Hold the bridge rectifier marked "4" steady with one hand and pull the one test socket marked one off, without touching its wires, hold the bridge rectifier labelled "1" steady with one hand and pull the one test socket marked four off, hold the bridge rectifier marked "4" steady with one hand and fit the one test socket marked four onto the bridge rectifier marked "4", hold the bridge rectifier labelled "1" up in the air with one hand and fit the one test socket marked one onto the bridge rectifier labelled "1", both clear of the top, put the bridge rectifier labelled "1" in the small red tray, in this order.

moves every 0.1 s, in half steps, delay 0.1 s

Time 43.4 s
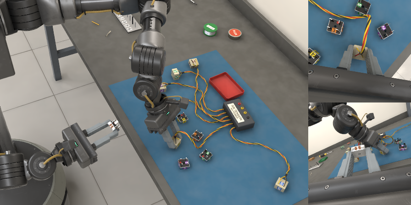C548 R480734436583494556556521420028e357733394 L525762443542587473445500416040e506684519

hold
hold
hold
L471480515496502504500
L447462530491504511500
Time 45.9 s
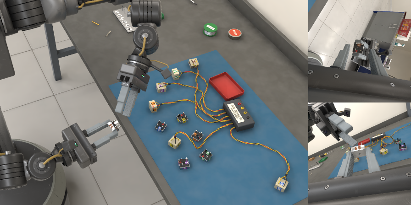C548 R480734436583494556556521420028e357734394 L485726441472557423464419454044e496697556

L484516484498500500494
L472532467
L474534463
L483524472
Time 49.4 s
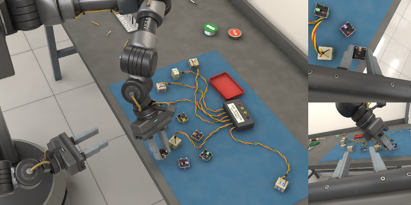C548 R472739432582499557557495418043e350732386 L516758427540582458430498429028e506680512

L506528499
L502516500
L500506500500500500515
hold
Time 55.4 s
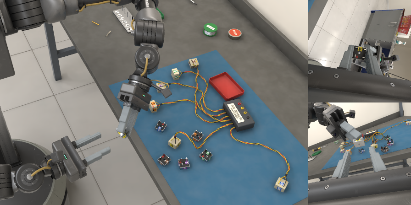C548 R474738426584499554553514417043e351733387 L484736430470550419462416462028e499694549

hold
hold
hold
hold
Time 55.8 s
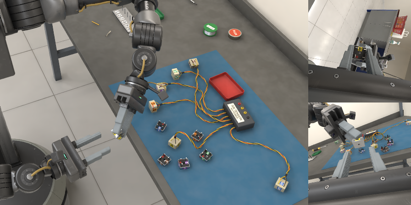C548 R474738426584499554553514417043e351733387 L483735430469549419464415462028e499694550

L500502500
hold
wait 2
R522494514500500500495 L500498498
R543490526
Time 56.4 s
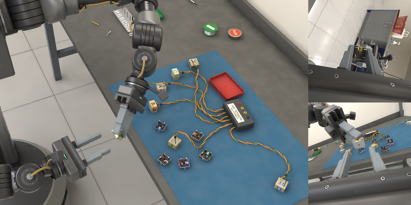C548 R474738426584499554553514417043e352732388 L483736430469549419464415462028e499694549

R543490528500498500500
R530496519
hold
R502500502
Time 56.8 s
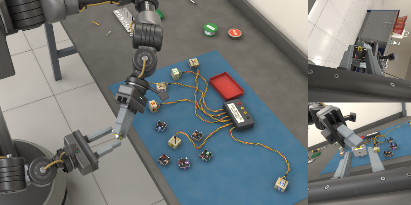C548 R482737432584499555554514417038e359730393 L483736430469549418464415462028e499694549

R498500498
R500500500500500500462
hold
hold
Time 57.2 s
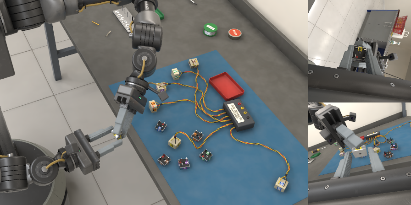C548 R482737431584499554554514417030e359730393 L483736430469549419464415462028e499694549

L500500500
hold
hold
L500500500500500500515
hold
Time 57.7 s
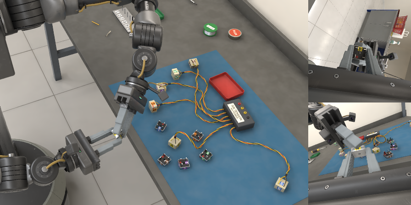C548 R482737431584499554554514417028e359730393 L483736430469549419464415462028e499694549

hold
hold
R490500503498506504500 L504490516502500496500
R475502511496514515500 L511476543507498489500
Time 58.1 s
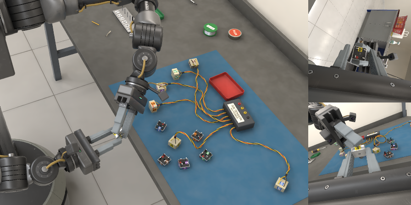C548 R482737431584499554554514417028e358730393 L483736430469550419463415462043e499695550

R472506521494520523500 L516464555514496482500
R489510527493522525500 L525462546522494476500
R515516525493522525500 L537474530525494473500
R538522516493524525500 L552492521525494471500
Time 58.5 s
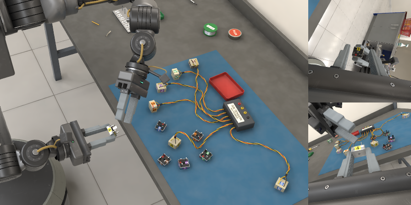C548 R479738436590515541539517409028e357729390 L487729440480562424454425452043e497695553

R537518508494518521500 L558510518525492471500
L556522518525492471500
R502500500498504502500 L552530519525492471500
L548536517525494471500
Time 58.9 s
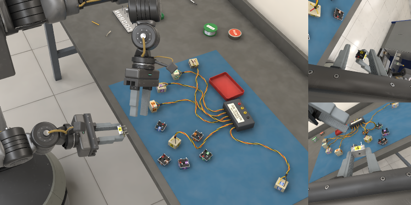C548 R484742438591527531527518405028e362726394 L499731444497576435443445438043e500690548

R498498500500500500500 L546540517527494469500
R500500502 L544546517527492471500
L540548516525492471500
L534550514525492471500
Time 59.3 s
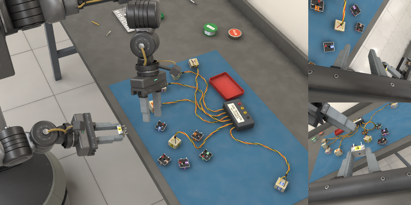C548 R484741438591527531527517405028e362726394 L509740448517586451438470427043e502686540

L530552513525492469500
L527552511525494469500
L519540510518496478500
L509520505509498489500
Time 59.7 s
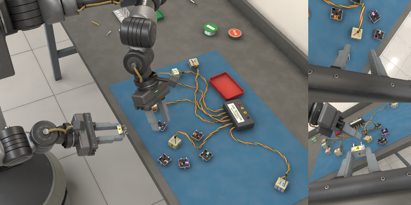C548 R484741437591527531527518405028e362726394 L515751450537587467438497422043e505683530

hold
L500498500
hold
L507510493
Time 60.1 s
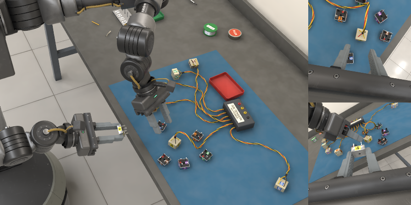C548 R484741438591527531527517405028e362726394 L516752451539587469439500421043e505683529

L519532486
L528544479
L532540476
L530528477
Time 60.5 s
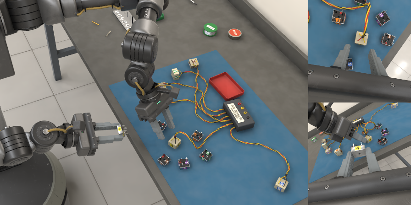C548 R484741438591527531527517405028e362726394 L520759447539587470439500421043e505685525

L526516479
L520508484
hold
L502500498
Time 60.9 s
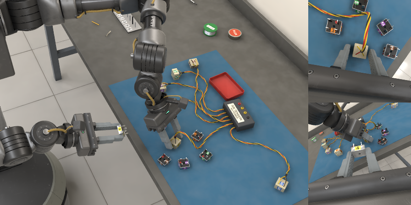C548 R484741437591527531527518405028e362726394 L525762444539587470439500421043e506685523

hold
L500498500500498498500
hold
L500500500500500500500
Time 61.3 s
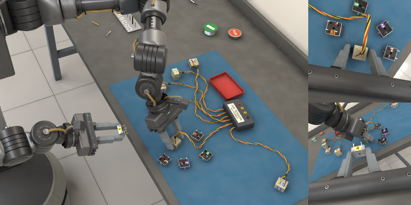C548 R484741438591527531527518405028e362726394 L526762443540586470439500421043e506685523

L498500500500500500460
L498500500500500500460
L498500500500500500460
L500500500500500500463
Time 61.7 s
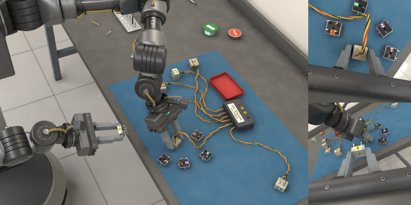C548 R484741438591527531527518405028e362726394 L525762443540586470439500421029e506685523

hold
hold
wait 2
R535510510 L500472500495504511500
R565520521 L500446500488508523500
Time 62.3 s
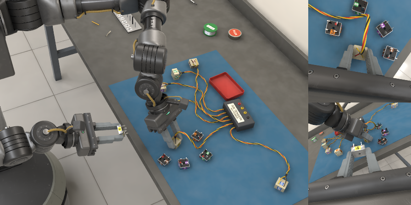C548 R487742438591526531527518405028e364726396 L525760443538587468438498421029e506685524

R553516523 L500438502483510530500
L500446502483512532500
L498448496484512534500
R496498496500500500500 L497448492484512534500
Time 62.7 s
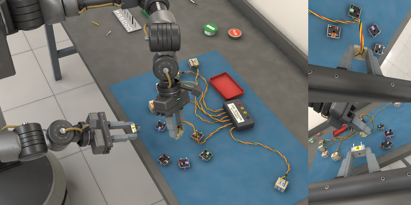C548 R493744441591527531527517405028e369725402 L526748444514589456436474428029e504686534

L497450494481512532500
L496452498481512532500
L490456499484512534500
R498500498 L481460496484512534500
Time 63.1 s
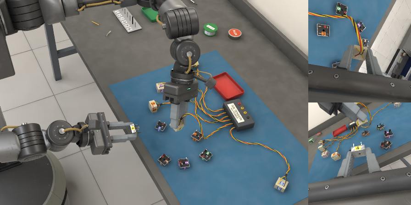C548 R494744441591527531527517405028e369725402 L525739443489582444439450438029e503686536

R498500496 L471464495483512532500
L466472498483512532500
L460480502482512534500
L456488505482510534500
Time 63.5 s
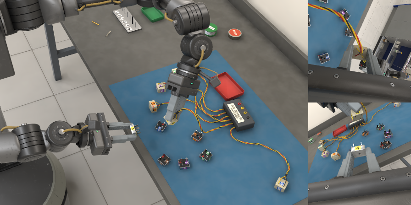C548 R493744441591527531527517405028e369725402 L518732442466569437448430451029e503687537

L454498507482510534500
L452508507483512532500
L455518509483512532500
L457526511482512534500
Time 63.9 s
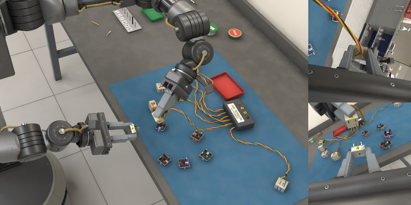C548 R493744441591527531527517405028e369725402 L508734444446551433464414464029e502691541

L461532512482512534500
L465536512483510532500
L477524509490506519500
hold
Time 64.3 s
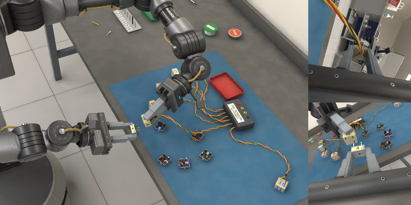C548 R494744441591527531527517405028e369725402 L501740446433530433481405476029e501695543

L496498500498500500500
R498498500
hold
L502500496
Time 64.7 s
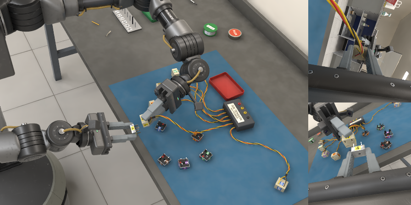C548 R493744441591527531527517405028e369725402 L501740446432530433481405477029e501695543

L502504484
L503506470502502498500
L497506472
L492504483
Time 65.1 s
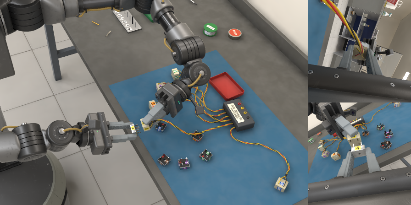C548 R493744440591527531527517405028e369725402 L501741441432531434480405477029e503695539

L489502495
L492500499
L492502499
L490502497
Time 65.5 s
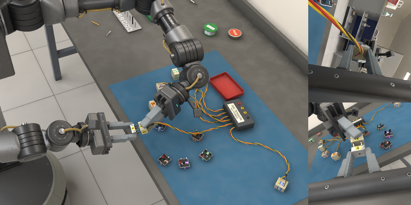C548 R493744441591527531527517405028e369725402 L500742440432531433480405477029e503695539

L485502496
L483502496500500502500
hold
hold
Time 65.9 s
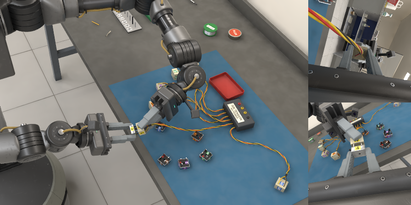C548 R493744440591527531527517405028e369725402 L498742440433530433480405477029e503695540

hold
L481504494
L469506491500504502500
L461506488
L456506487500506504500
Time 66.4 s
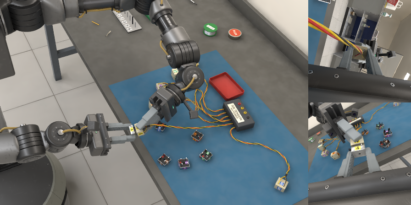C548 R492745440591528531527517405028e368725401 L497743439433530433480405477029e502695540

L452506485501512506500
L454506485503516506500
L458504486503514506500
L461504490501510506500
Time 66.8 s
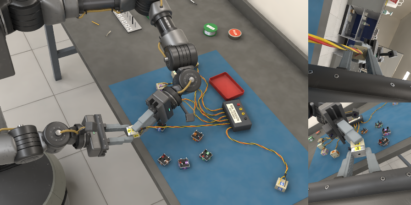C548 R491745439591529530526518405028e367725400 L494744438430530435480405477029e503696538

L463502492498498502500
L465502494496488500500
L465502492498492500500
hold
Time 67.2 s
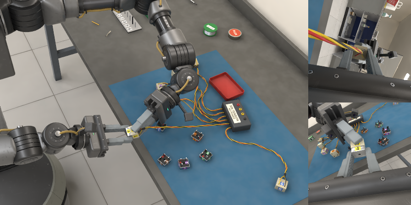C548 R491746439590529532528517405028e367725400 L494744438436530429481405477029e502696543

L465502490501512506500
L469502489503516506500
L481500496
L498496504
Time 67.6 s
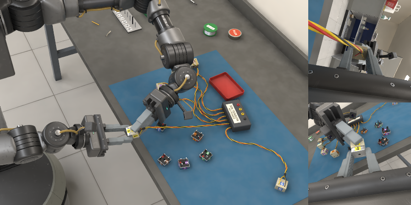C548 R491745439591529530526518405028e367725400 L494743438434530431480405477029e502696541

L513494509500508502500
L521494510500504500500
L517496506
L511498505
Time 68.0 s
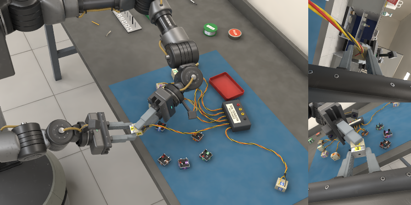C548 R494744441591527530526517405028e370725403 L497742440432530433480405477029e502695540

hold
L506498501500500498500
hold
hold
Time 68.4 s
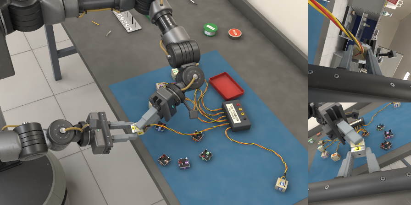C548 R494744441591527530526517405028e370725403 L497742440432531433480405477029e503695540

L494502499
L481504494500498500500
L471504489500498500500
L464504488
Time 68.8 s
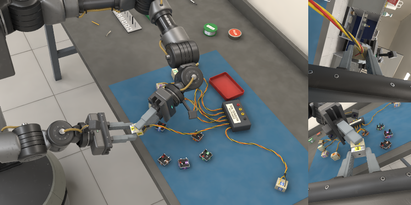C548 R493745440591527531527517405028e368725401 L496743439433531432480405476029e502696541

L463506488498502500500
L463506490
L465504490
L469502491500508504500
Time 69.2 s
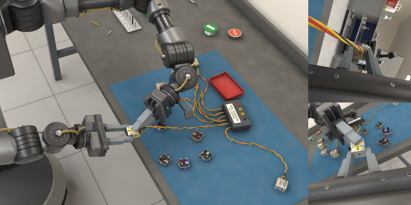C548 R491745439591528531527517405028e367725400 L494743438436531430480405477029e502696542

L479500496502508502500
L492498501
L502498504500504500500
L509496505
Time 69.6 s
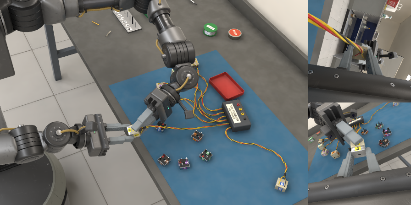C548 R492745440591528530526517405028e368725401 L495743439435531431479405476029e502696542

L506498503500502500500
hold
hold
R498498500500498500515
hold
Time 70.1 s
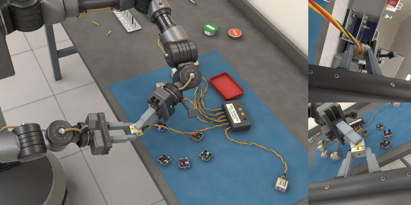C548 R493744440591527530526517405028e369725402 L496743439434531431479405477029e502696541

hold
hold
R494500499 L500496502500502498500
R469498493500496498500 L507484507497508486500
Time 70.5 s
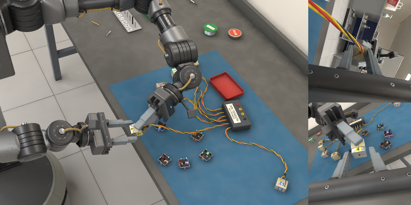C548 R493744441591527531527517405043e369725402 L496743440434531432479405477029e502695541

R442498486498492498500 L516472514493516475500
R428498486494484497500 L520464518491520469500
R428498490491478495500 L524466520490522467500
R431500495489474493500 L529474523490522467500
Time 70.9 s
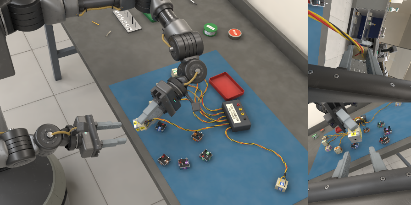C548 R482744438589527537535514407043e359726391 L500737443433540437460409485029e503692539

R437502497489474495500 L533480527490522467500
R458504499494482497500 L535486530492522467500e506464465
L535490530492524467500e506458459
L537496530490524467500
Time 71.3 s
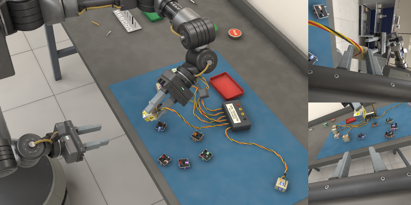C548 R471744438584526548548507412043e353725385 L507733449435552444439421498029e504686532

L540502532491522469500
R500498500 L542506532493522469500
L539510530492522467500e499464476
L539514528492522467500
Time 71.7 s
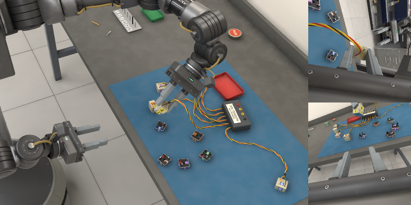C548 R471744438584526548548507413043e353725385 L515734455440562450423437514029e505679526

L537518528490520467500
L535528526490520467500
L533536523490520467500
L528540519491520469500
